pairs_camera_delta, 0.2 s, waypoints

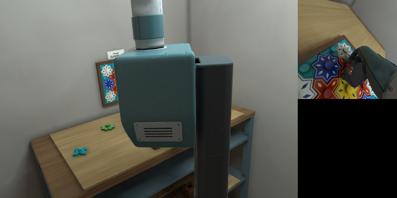R 74 132 1283, 10 93 36, 58 -34 74, 4, tips 17 33 106, 18 60 108, 7 45 63, -10 43 56, -22 42 50. Base. Camera 580, -8 -94 -33

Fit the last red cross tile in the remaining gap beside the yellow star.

position x=+1 y=+3 z=+0 grip=-3 thumb thumb_x=+0 thumb_y=+7 thumb_z=-3 index index_x=+1 index_y=-7 index_z=-4 middle middle_x=+0 middle_y=-1 middle_z=+0 ring ring_x=+0 ring_y=+0 ring_z=+0 little little_x=+0 little_y=+0 little_z=+0 | base forward=+0 left=+0 turn_left=+0.0
